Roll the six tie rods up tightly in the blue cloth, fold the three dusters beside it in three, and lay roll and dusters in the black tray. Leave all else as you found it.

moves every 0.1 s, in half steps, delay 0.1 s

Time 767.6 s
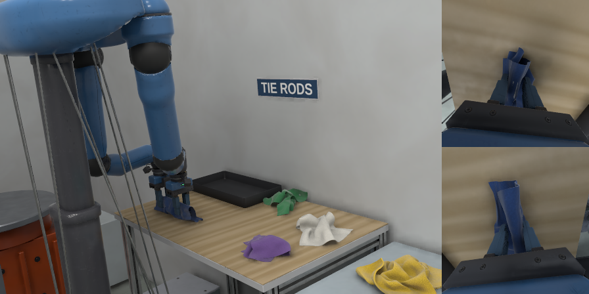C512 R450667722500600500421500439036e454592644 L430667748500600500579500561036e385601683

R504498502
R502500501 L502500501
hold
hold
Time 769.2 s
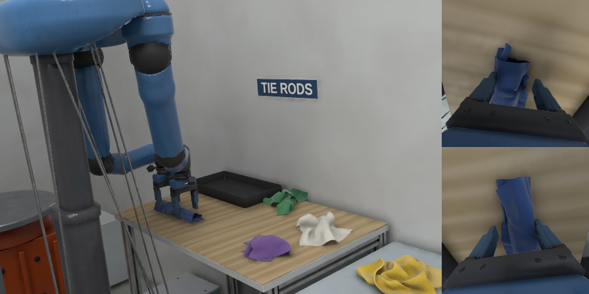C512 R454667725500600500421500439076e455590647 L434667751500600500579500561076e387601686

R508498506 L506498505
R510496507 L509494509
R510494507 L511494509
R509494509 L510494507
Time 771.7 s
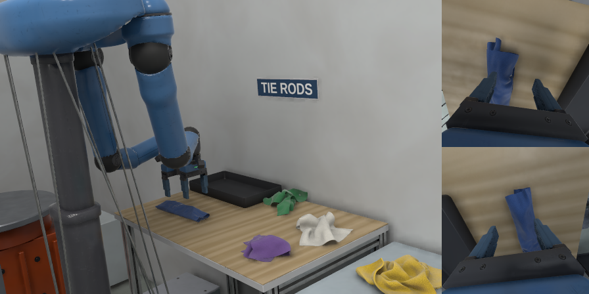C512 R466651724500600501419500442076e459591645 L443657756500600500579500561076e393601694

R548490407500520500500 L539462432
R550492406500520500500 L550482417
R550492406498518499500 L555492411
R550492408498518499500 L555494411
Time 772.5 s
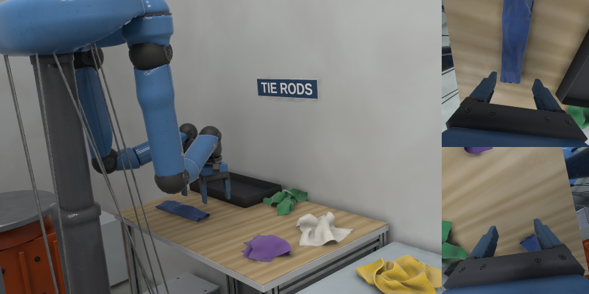C512 R487646684500600501405500468076e458601612 L465648720500600500579500561076e392601689

R548494412500522500500 L556498409
R545498413498526499489 L557500411498500499489
R544502417498532499500 L555504411
R542502420498534499493 L555508411498500499480
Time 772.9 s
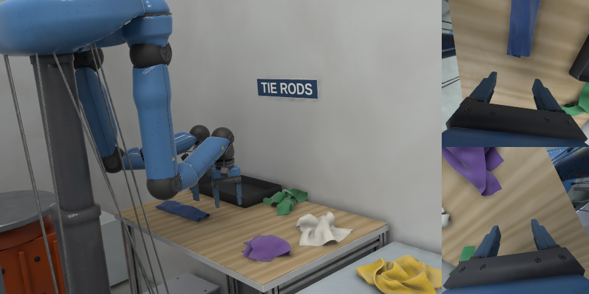C512 R498645664499600500401500486065e454601601 L477647700500600500579500561076e398601690

R540502419498534499500 L557512411
R540504419498534499494 L558512410498500499470
R542506420498536499500 L556512409
R542504420498536499493 L557512411498500499486
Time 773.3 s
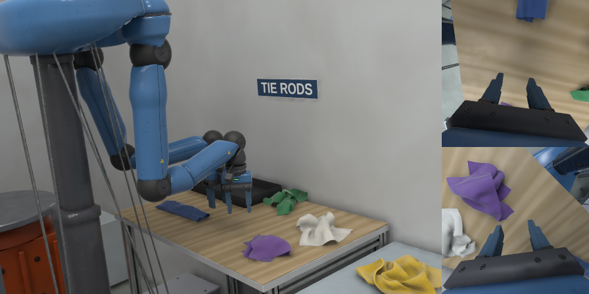C512 R507645647499600500401499512052e447600596 L490650680500600500579500561046e409599687

R542504420498534499500 L557514411
R543504418498534499493 L555514411500500500492
R543504418498536499500 L553516416
R542504420498536499493 L547520424
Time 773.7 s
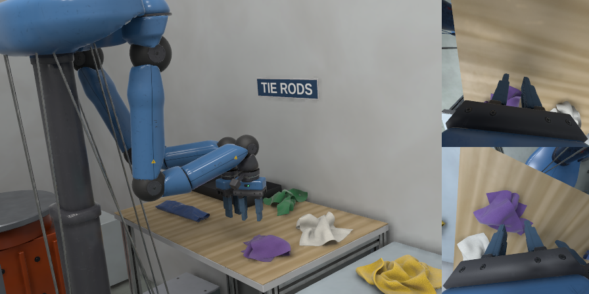C512 R516646629499600500408499538038e444600598 L502653661499600501579500561028e423594681

R542504420498536499500 L533530445
R541504422498534499496 L522538466
R536504433498530499500 L513540482
R528502447498524499500 L505534489
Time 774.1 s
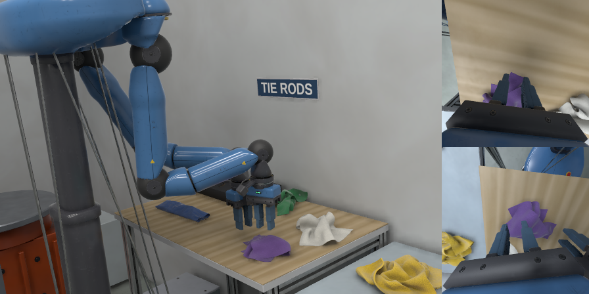C512 R525647612499600501421499561027e446601602 L508661650499600501579500561028e433588674

R516500470498512499500 L502520496
L500506500499500497500
hold
hold
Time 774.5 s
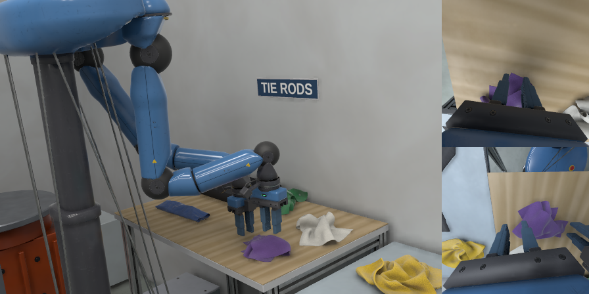C512 R528647607500600500426500567027e449601603 L509664649500600500579500561028e435587673

hold
hold
L502516496
L502530495
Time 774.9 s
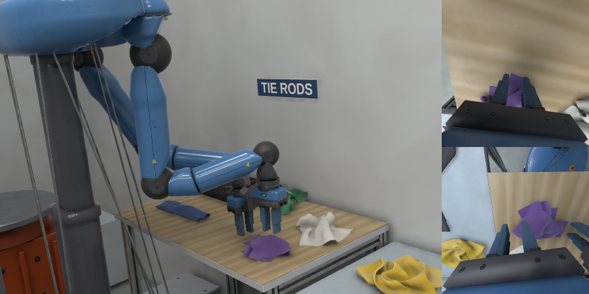C512 R528647607500600500426500567027e449601603 L509665649500600500579500561028e434587673

L502530495
L502524496
L501518498
L500512500
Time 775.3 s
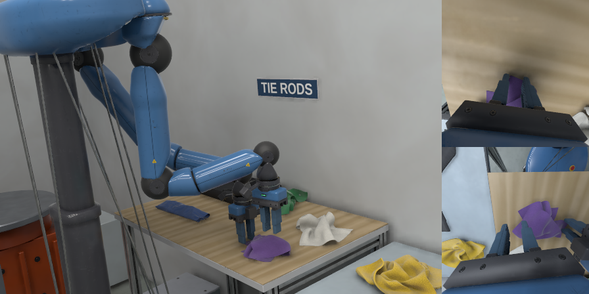C512 R528647607500600500426500567027e449601603 L509671648500600500579500561028e438585672

L497508501500500500497
L497506501500500500495
L499506502
L501506503499500502496
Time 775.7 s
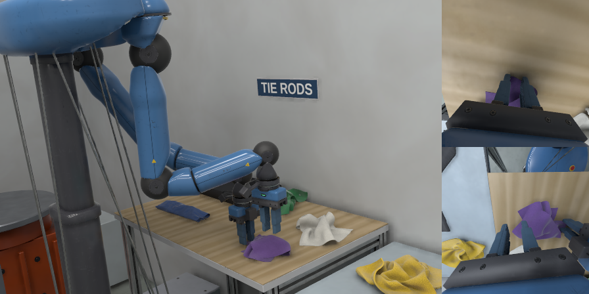C512 R528647607500600500426500567027e449601603 L509672648501600500579500561024e438585672

hold
L500506504500500500496
L502506505
L502506505502500501496
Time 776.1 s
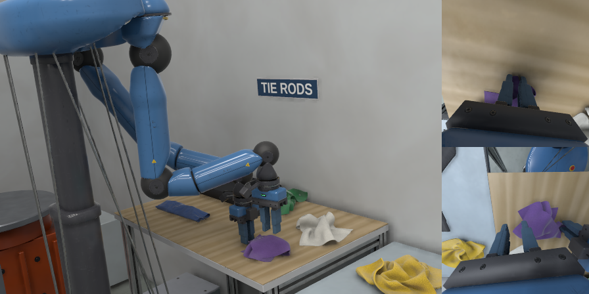C512 R528647607500600500426500567027e449601603 L510672649501600499579500561016e439584672

hold
L500506504499500502497
L502506505
L502506505502500501497
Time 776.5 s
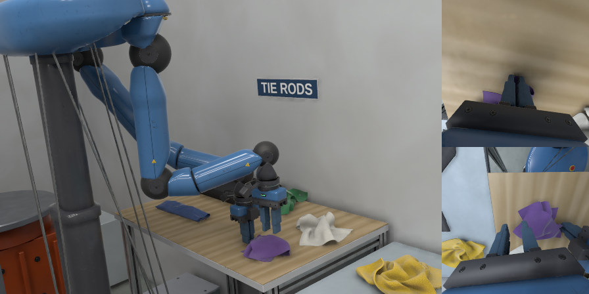C512 R528647607500600500426500567027e449601603 L511672649500600499579500561009e440584672

hold
L501506503
L500506504
L500506504
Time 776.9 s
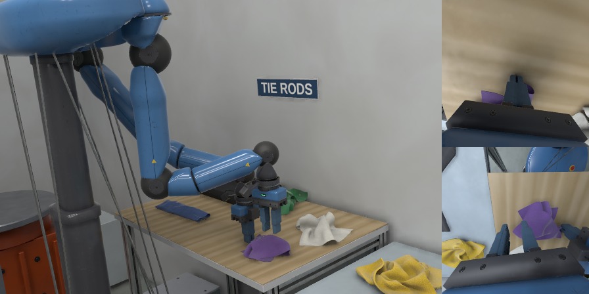C512 R528647607500600500426500567027e449601603 L511672649500600500579500561003e441583672

hold
hold
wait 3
L500494504
L499484506
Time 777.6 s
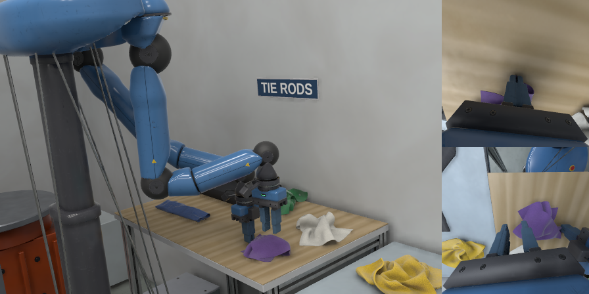C512 R528647607500600500426500567027e449601603 L511672650500600500579500561003e441583672

R500500500 L499476508
L497472512
L494472519
L491474525
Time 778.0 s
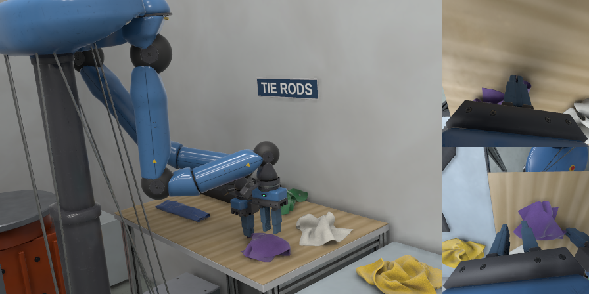C512 R528647607500600500426500567027e449601603 L511666652500600500579500561003e438585673

L493478525
L494482524
L496490514
hold
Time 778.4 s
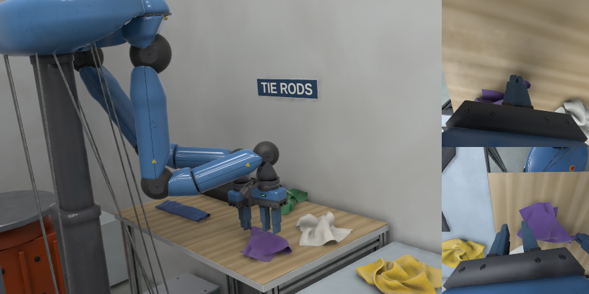C512 R528647607500600500426500567027e449601603 L510662657500600500579500561003e434589677

hold
L500500500
hold
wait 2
L508496508488500492500
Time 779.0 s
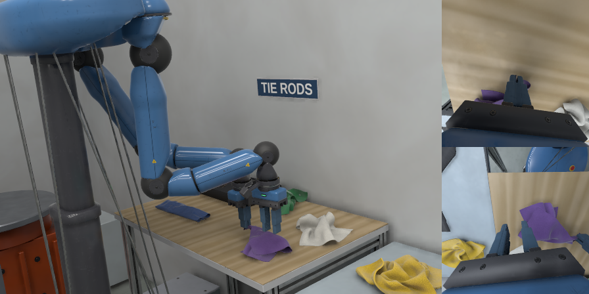C512 R528647607500600500426500567027e449601603 L510662658500600500579500561003e433589677

R499500502500502500500 L518490514479500484500
R487504514500504500500 L518488519476500481500
R474508528500508500500 L520488520476500481500
R464510537500510500500 L518488519476500481500
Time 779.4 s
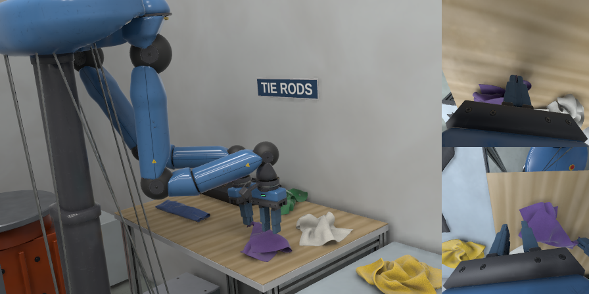C512 R528647607500600500426500568027e448601603 L512660659508599490579500561003e429592681

R461514539500510500497 L517488516479500484500
R460514541501512498500 L511492509487498490500
R462514542500512500500
R462518540502512501500
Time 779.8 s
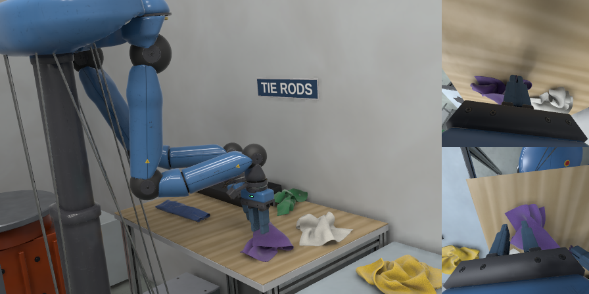C512 R520650615500600499432500573027e441600600 L516658664520594474579500561003e425594685

R463522538502510501500
R467524536502506501500
R470524533
R474528530500502500500
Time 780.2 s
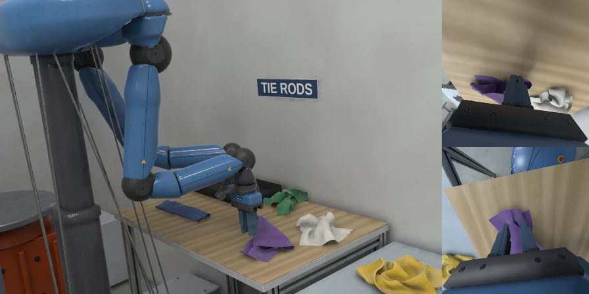C512 R511655625500600500438500579024e437599596 L516658663521594473579500562003e424594685

R477530527
R479528522
R483524519
R491514511
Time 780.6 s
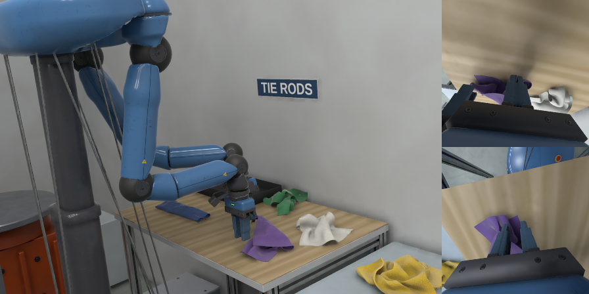C512 R505661631500600499439501579024e436598592 L516658663521594473579500562003e424594685

R497504503
hold
hold
R500512500500492500500
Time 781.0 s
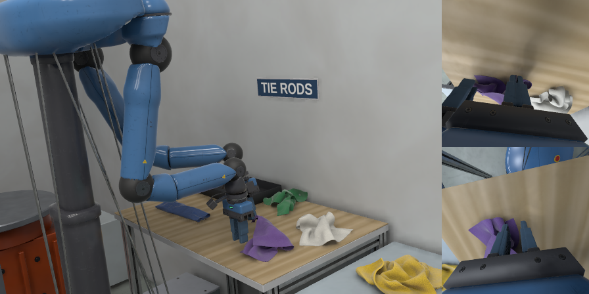C512 R504663632500600500439500579024e436598591 L516658663521594473579500562003e424594685

R501524498500482500500
R502528496500480500500
R502526496500482500500
R502520496500486500500
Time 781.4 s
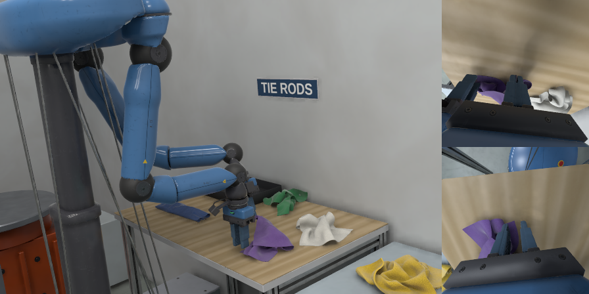C512 R504668632500600499430500571024e436598592 L516658663521594473579500562003e424594685

R504514495501492498500
R507508494
R507506494
R504508495
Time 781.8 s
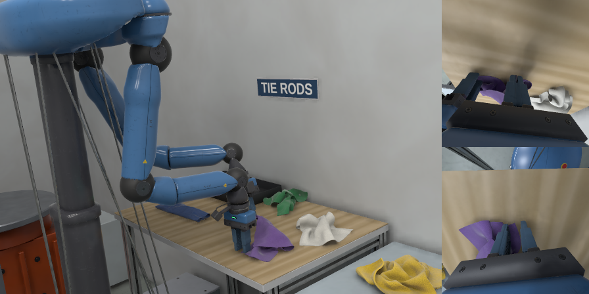C512 R505671631500600500426500567024e436599593 L516658663521594473579500562003e424594685

R501510498
hold
R501510498501498503496
hold
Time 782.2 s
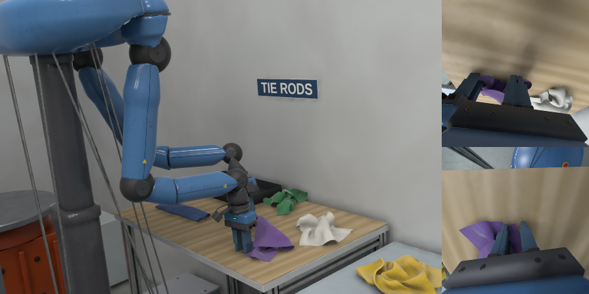C512 R506672631501600500426501567024e437599593 L516658663521594473579500562003e424594685

R502510496499500502492
R503510497
R503510497501500503488
R504508495
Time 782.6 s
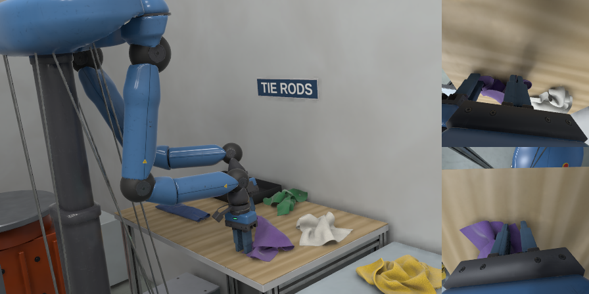C512 R506672630501600500426501567024e437599593 L516658664521594473579500562003e424594685

R502510495502500501485
R499510497
R499510497499500502497
hold
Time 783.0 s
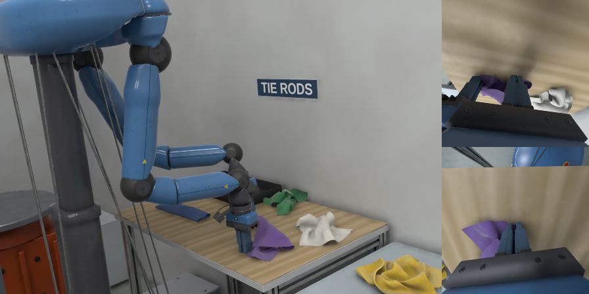C512 R507672630501600500426501567001e437599593 L516658663521594473579500562003e424594685

R499510497
R502510496
hold
hold
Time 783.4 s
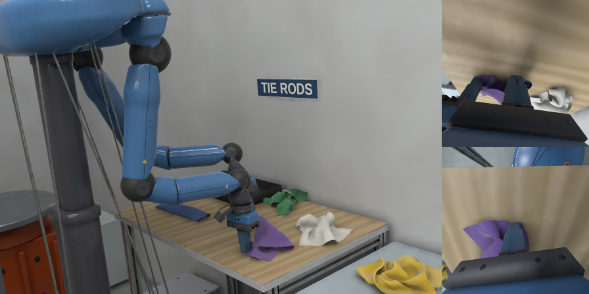C512 R508672629501600500426501567000e437599594 L516658664521594473579500562003e424594685

hold
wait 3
R499496497499496502500
R497482497499492502500
R498472499500492500500
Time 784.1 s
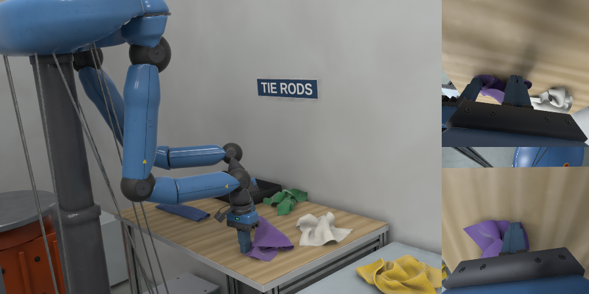C512 R507671629500600500425500566000e437599594 L516658664521594473579500562003e424594685

R497470501500492500500
R497482501
hold
R498498499
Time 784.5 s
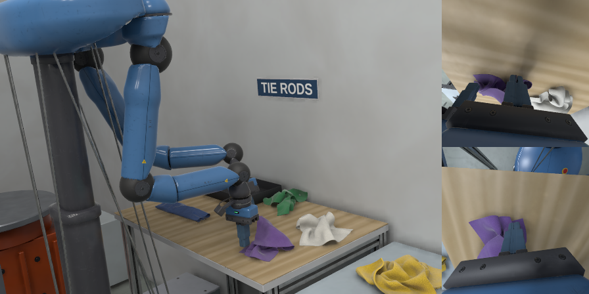C512 R507666629500600500422500562000e436599593 L516658663521594473579500562003e424594685

hold
R500500500500498500510
R495504506500496500500
R490508513500492500520
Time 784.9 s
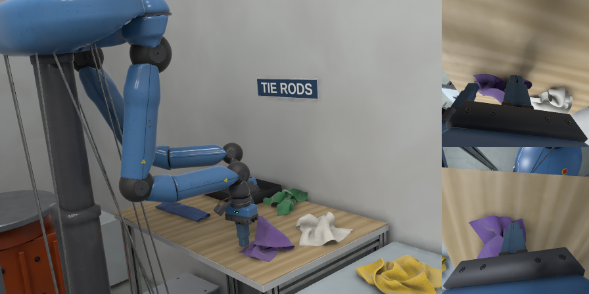C512 R507666629500600500421500561000e436598593 L516658663521594473579500562003e424594685

R489508515500490500500
R490508513502492501524
R491512509502494501500
R493518506500496500500
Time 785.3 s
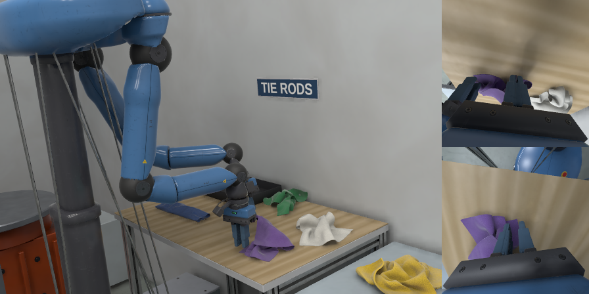C512 R505667632500600500417500556024e436598592 L516658663521594473579500562003e424594685

R498518504
R502516501
R504510495
R507502494
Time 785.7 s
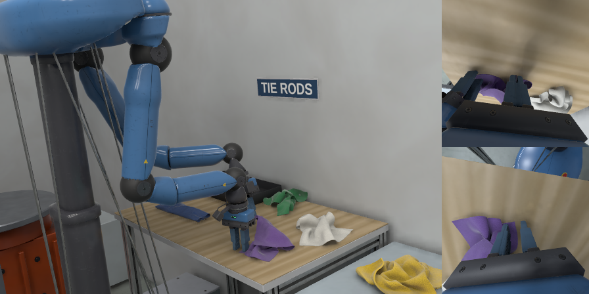C512 R504671633500600500416500555024e437599592 L516658663521594473579500562003e424594685

R506504496
R505508498
hold
R503508499500500500496
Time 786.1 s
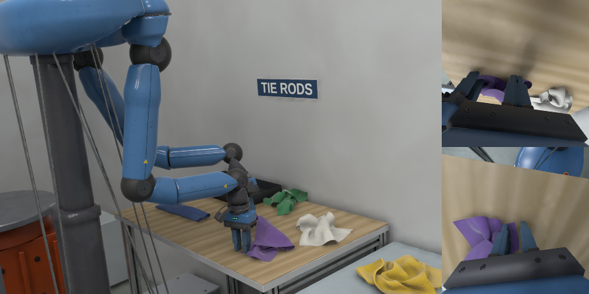C512 R505672632500600500417500555024e437599593 L516658663521594473579500562003e424594685

R503508497
R503508497499500502492
R503508497
R502508496501500503496
